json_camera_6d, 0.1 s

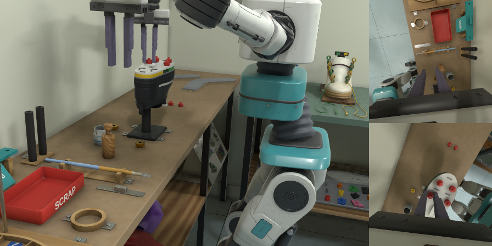R -121 -219 1398, -4 95 32, 100 3 3, 20. L -158 -151 1003, -4 94 33, -96 -13 25, 30. Base. Camera 485, 4 -95 -32
{"right": {"position": [-0.121, -0.219, 1.398], "rotation": [-0.022, -0.325, 0.945, 0.999, 0.032, 0.034], "gripper": 0.020}, "left": {"position": [-0.158, -0.151, 1.003], "rotation": [-0.275, 0.303, -0.913, -0.961, -0.127, 0.247], "gripper": 0.030}, "base": [0.000, 0.000, 0.000]}

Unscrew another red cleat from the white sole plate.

{"right": {"position": [-0.122, -0.219, 1.398], "rotation": [-0.474, -0.305, 0.826, 0.879, -0.119, 0.461], "gripper": 0.000}, "left": {"position": [-0.159, -0.150, 1.003], "rotation": [-0.275, 0.303, -0.912, -0.961, -0.127, 0.248], "gripper": 0.030}, "base": [0.000, 0.000, 0.000]}
